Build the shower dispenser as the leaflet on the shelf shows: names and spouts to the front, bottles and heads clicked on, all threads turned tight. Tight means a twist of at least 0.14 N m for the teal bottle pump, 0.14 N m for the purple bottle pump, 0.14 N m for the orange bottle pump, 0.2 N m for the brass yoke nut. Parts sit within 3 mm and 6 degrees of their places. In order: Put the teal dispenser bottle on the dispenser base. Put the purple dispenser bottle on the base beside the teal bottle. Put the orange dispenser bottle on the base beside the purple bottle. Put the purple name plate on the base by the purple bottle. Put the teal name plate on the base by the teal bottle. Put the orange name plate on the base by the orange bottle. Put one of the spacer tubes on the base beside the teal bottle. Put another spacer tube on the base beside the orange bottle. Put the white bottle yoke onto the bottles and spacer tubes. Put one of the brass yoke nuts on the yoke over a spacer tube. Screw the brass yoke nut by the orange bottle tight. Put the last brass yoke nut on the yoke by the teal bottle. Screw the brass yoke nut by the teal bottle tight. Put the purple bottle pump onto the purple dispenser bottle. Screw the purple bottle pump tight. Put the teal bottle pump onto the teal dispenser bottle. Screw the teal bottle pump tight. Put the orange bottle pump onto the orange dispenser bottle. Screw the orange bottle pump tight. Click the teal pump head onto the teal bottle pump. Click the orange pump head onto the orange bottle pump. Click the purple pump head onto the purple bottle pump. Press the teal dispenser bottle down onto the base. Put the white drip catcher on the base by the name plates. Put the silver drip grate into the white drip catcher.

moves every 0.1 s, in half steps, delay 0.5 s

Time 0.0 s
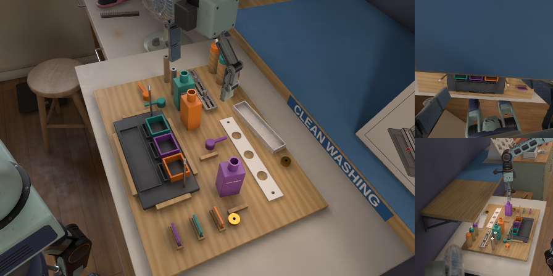C552 R503601368501600500569499428138e434497327

hold
B495500500
B483500500
B467500500
B454500500
B446501499
B447501499
B452500500
B463500500
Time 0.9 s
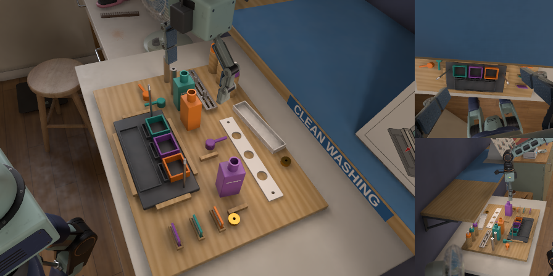C552 R497602361500600499569499428138e429497322

B478500500
hold
hold
hold
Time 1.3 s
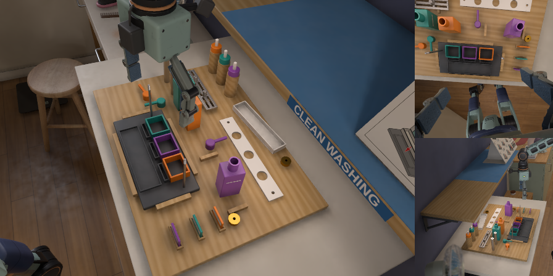C552 R482601347501600500569499428138e412497306

hold
hold
hold
hold
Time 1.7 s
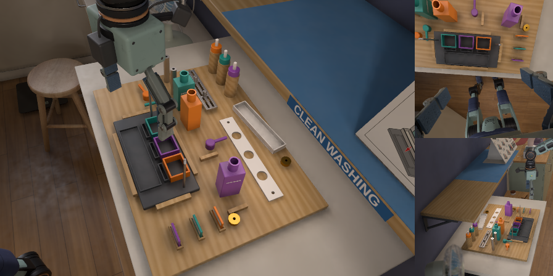C552 R478601343501600500569499428138e408497302

hold
R500498500e497506496
Re496514496
Re495520493
Re495524493
Re493528492
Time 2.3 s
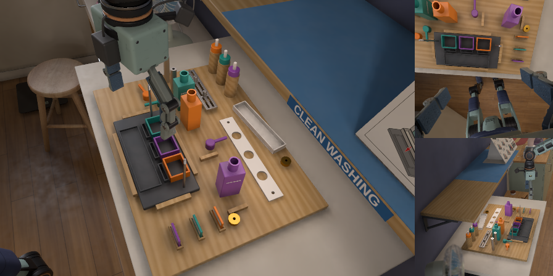C552 R478601343501600500569499428138e408497302

Re493532492
Re493534492
Re493536492
Re495538493
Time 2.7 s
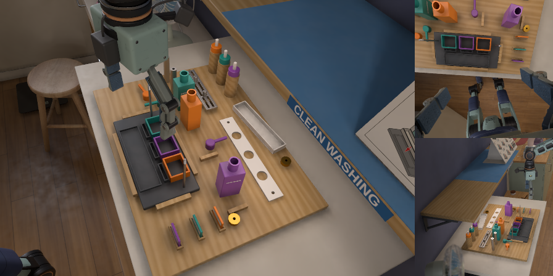C552 R478601343501600500569499428138e407501301

Re495538493
Re496538494
R500500500e496540494
Re496540496
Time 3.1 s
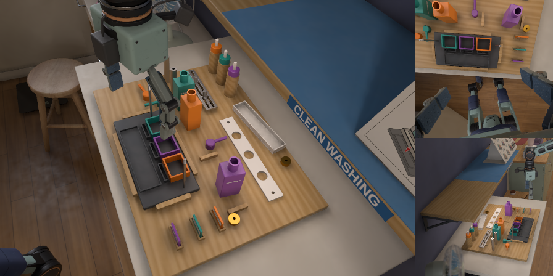C552 R478601343501600500569499428138e405508299

Re497538496
Re499532497
R500502500e500524500
Re500518500
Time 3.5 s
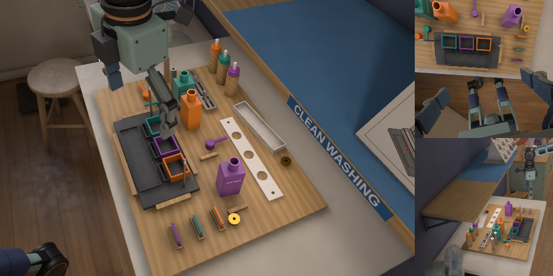C552 R478601343501600500569499428138e404517297

hold
Re500508500
hold
hold
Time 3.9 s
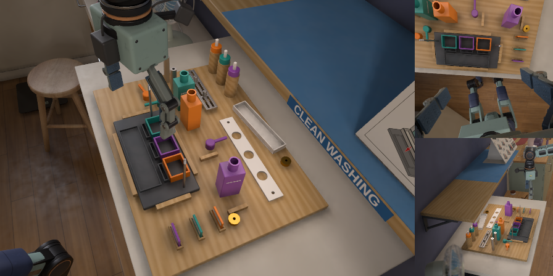C552 R478601343501600500569499428138e404524297

hold
hold
E500492
E498470
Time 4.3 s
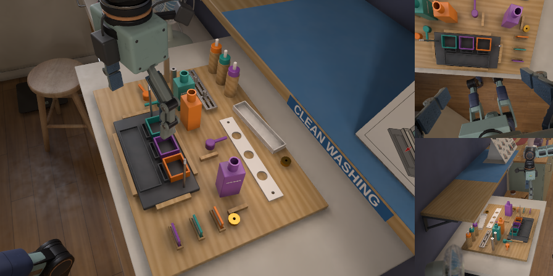C552 R478601343501600500569499427138e404526297

E497444
E496429
E496436
hold
hold
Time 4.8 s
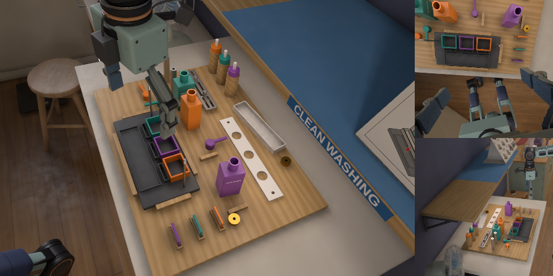C552 R478601343501600500569499428138e404526297

hold
hold
hold
hold
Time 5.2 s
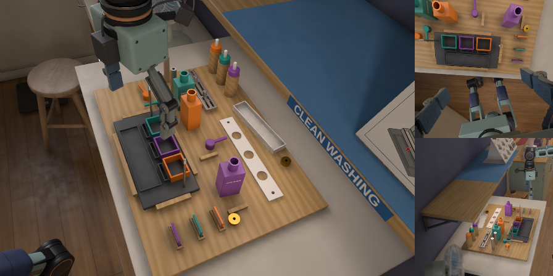C552 R478601343501600500569499428138e404526297

hold
R503504512501498498460
R508510530503496499460
R512522559506494496460
R518530584507494494460
R521536601510492494460
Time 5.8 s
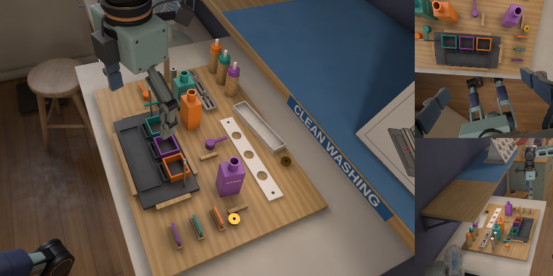C552 R478601343501600500569499428138e404526297

R525540611511490492460
R524540613511490490460
R523540615513490491500
R523540615513490491500
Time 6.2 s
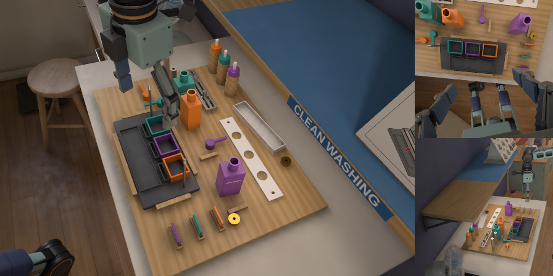C552 R481605355503600503572500430101e407527302

R524540613511490490500
R522538608511490490500
R519534595511492492500
R515524567508496493500
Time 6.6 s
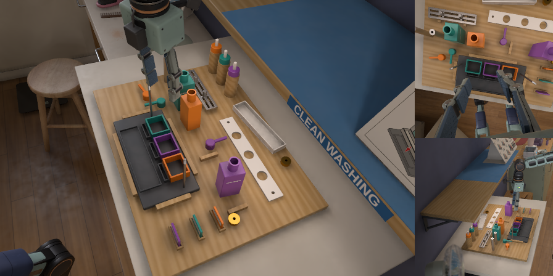C552 R487615383509599512577501437046e414533315

R510512540505498494500
R505504518504498497500
hold
hold
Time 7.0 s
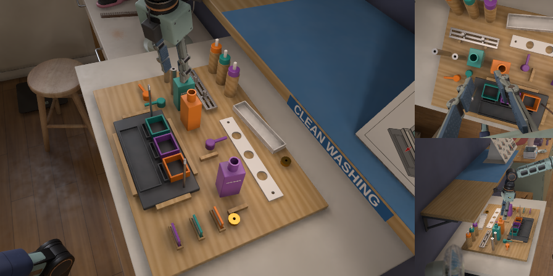C552 R491622403513597518581500441046e421541328

hold
R502510501501498498500
R505524503501496498500
R509534504
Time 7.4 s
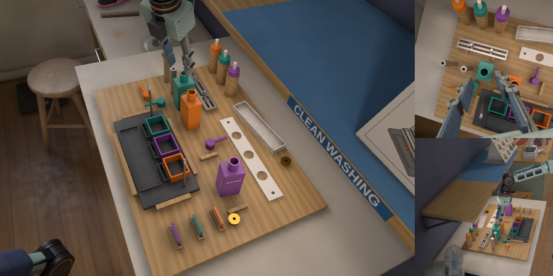C552 R492624408515597521582500442046e422543330

R508538506500498500500
R506536507
R505528504
R504514502
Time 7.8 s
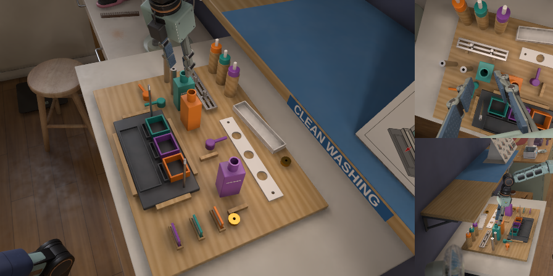C552 R493627408515596521583499444046e422544331

R502504501
hold
hold
R498500499500500500470
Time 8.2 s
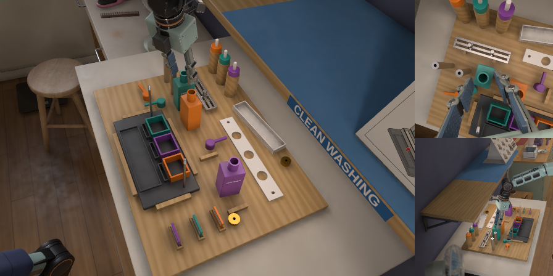C552 R494634410515597521583499444046e424546333

hold
hold
hold
hold
hold
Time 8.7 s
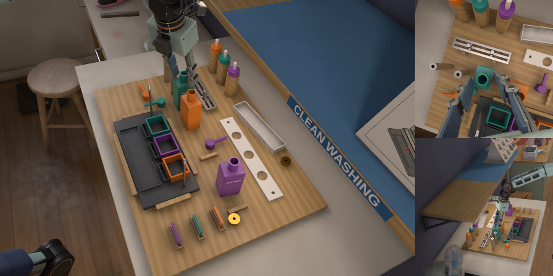C552 R494634410515596522583499444044e425546333

R500500500500500500492
hold
R499494502
R499482502
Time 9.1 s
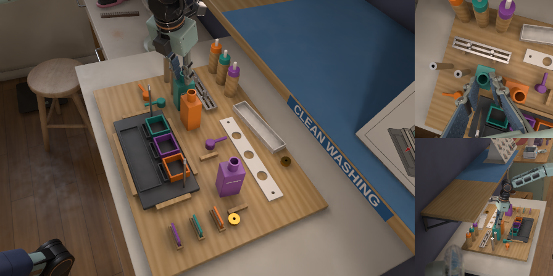C552 R494634410515596522583499444023e424546333

R487470498501508503500
R469462496502522505500
R443454493499536506500
R418450490499546506500
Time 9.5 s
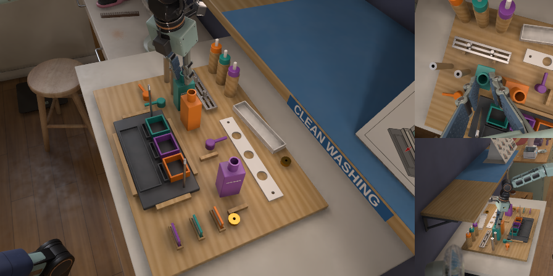C552 R494634410515596521583499444023e424546333

R399452485498554508500
R393456478497558512500
R404464468496562514500
R429474453495568515500
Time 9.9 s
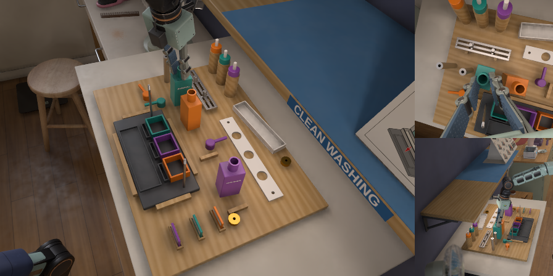C552 R489628409515597521576502436023e419542331

R466488435493572514500
R504502422491572515500
R538514420488572516500e510506511
R566522430488572516500e530522534
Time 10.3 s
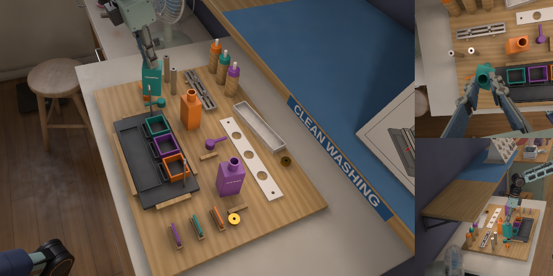C552 R468617406516598514544506410023e405535324

R580528452489564515500
R583530473490552511500
R570524491492536507500
R548516501496522505500
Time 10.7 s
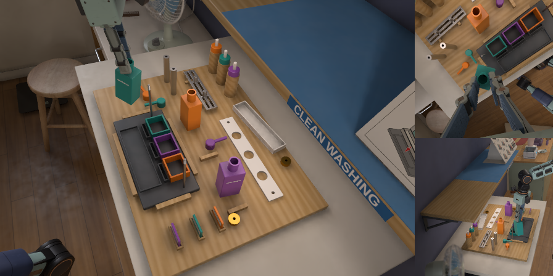C552 R463616391510600502491503400023e403533322

R526508501497512501500
hold
R502500501
hold
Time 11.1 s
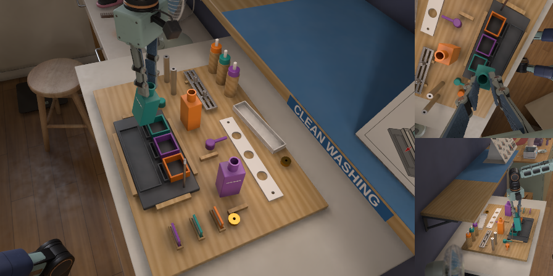C552 R479621382498600493449492414023e415542333

hold
hold
R497508505500498500500
R498518510502496501500
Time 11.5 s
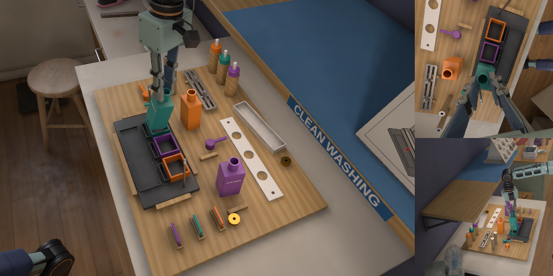C552 R484623382496600491443490419023e418545335

R500518509
R504512502
R509504495
R512502494499500497500
R496502500496500485500
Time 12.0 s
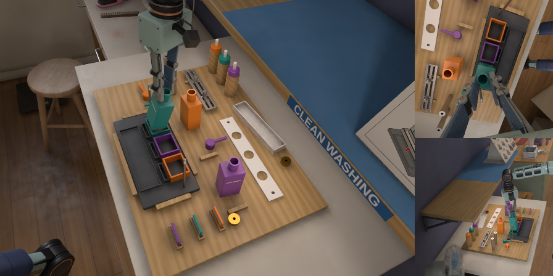C552 R484624383496600491444490418023e418545336

R475504506492500470500
R460506510491500463500
R463512509491500467500
R475514506495500482500
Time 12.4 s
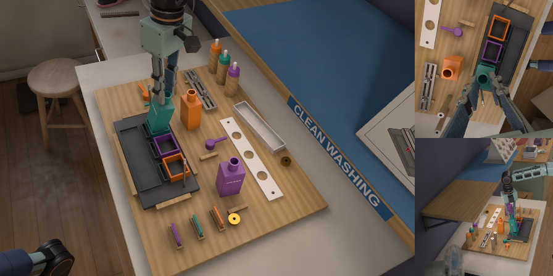C552 R485627383496600491444490418023e419546336

R487514505498500495500
R495514502
R497514501
R498508499
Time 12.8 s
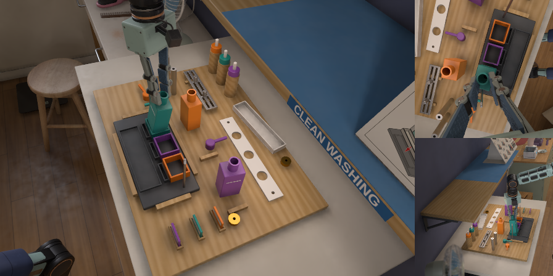C552 R480628384517598486443498418023e404541335

hold
hold
R500506500
R500510500
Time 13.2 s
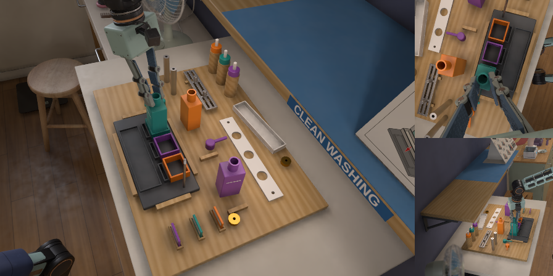C552 R477631385522596485443500418023e402541335

R500516500
R500522500
R500528500
R500534500
R500536500
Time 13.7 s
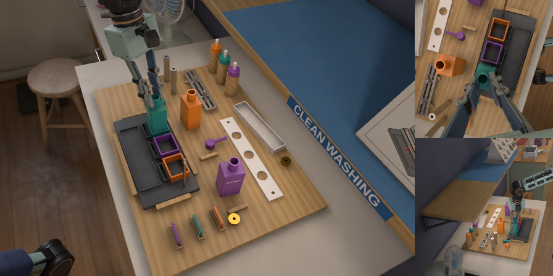C552 R477631385522596485443500418023e402541335

R498536499
R499536497498500504500
R501540498
hold
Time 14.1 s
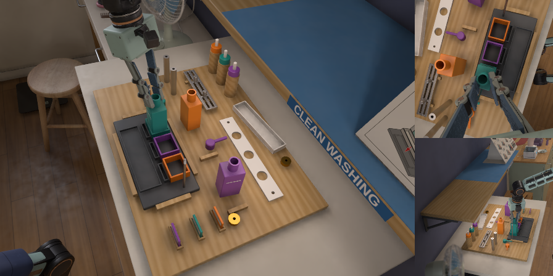C552 R477632385523596485443501418023e402541336

R499542497
hold
hold
R499536497
R498526499
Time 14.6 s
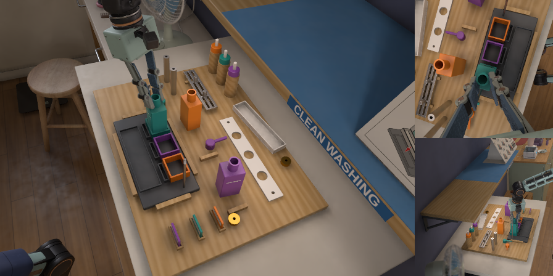C552 R477632385524596485443501418023e402541336

R498518499
R498510499
R498506499498500504500
R498504499
hold
R498502499
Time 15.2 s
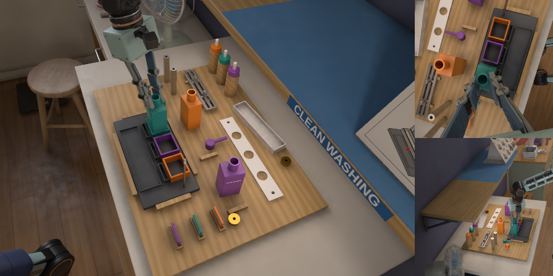C552 R477632385523596485443501418023e402541336

hold
hold
R500500500500500500523
hold
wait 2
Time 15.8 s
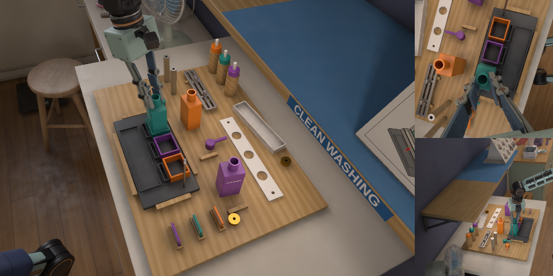C552 R477632385523596485443501418023e402541335

hold
hold
R497494501
R495484502497500501500
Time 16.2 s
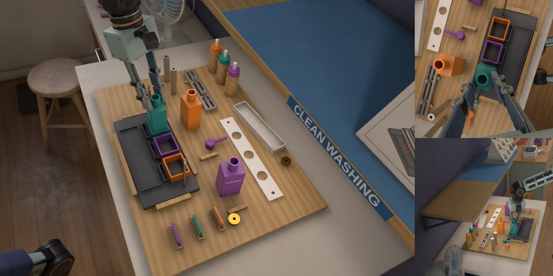C552 R477632385523596485443501418046e402541335

R494472504
R493464506
R498464499502496501500
R513472486501488503500
R538480467501476503500
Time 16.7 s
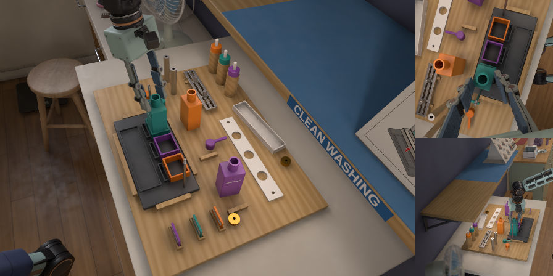C552 R477631385523596485443501418046e402541335

R559482450501466503500
R571486434500458504500
R580494425501454503500
R584500420502456501500
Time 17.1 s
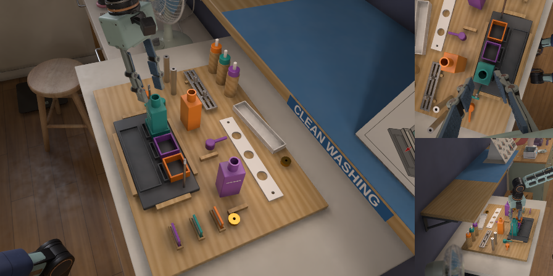C552 R476624385522596485445500416046e402539332

R583504418500456500500
R580508419500458500500
R581512417501458498500
R577512421502462496500
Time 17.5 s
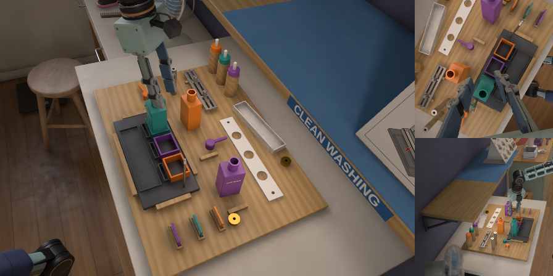C552 R489621373523597492469499405046e408535323

R566512430500466496500
R549510448499474497500
R533506467499482497500
R519504483
